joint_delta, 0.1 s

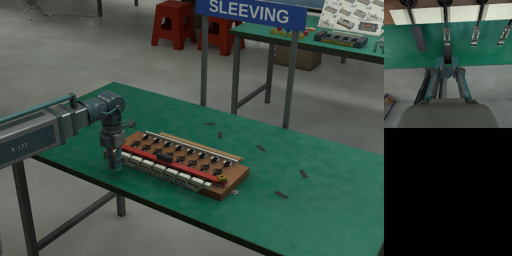R joints -21 92 28 28 0 -92 -12, 532 180 47, -1 0 -100, 54 -84 0, 16. Torso joints 546. Base. Camera 186 -1218 903, 37 81 -45, 91 -41 1

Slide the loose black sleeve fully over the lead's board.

R498500503503498500502497
